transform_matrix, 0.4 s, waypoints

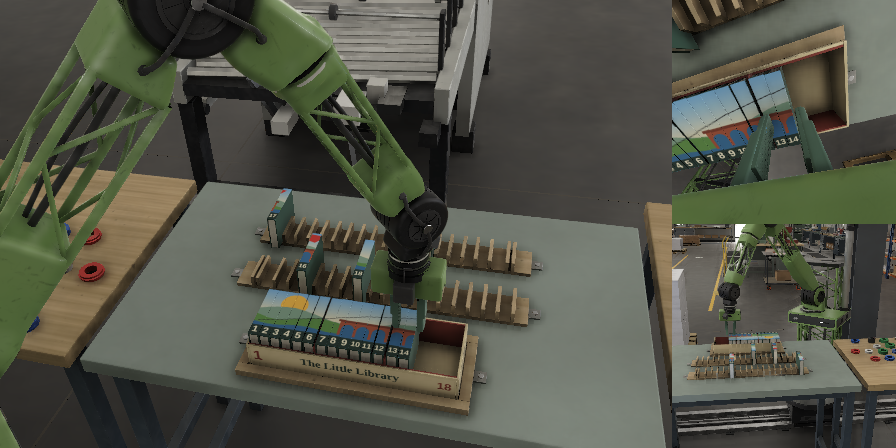R 767 -182 95, 1 -1 -100, 56 -83 1, 29. Base. Camera 199 -758 933, 48 64 -61, 77 -63 -6
matrix: 0.825 0.565 0.010 0.767 0.565 -0.825 -0.006 -0.182 0.005 0.011 -1.000 0.095; gripper: 0.029
base: 0.000 0.000 0.000

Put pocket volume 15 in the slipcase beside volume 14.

matrix: 0.985 0.170 0.007 0.811 0.170 -0.985 -0.010 -0.148 0.005 0.011 -1.000 0.103; gripper: 0.042
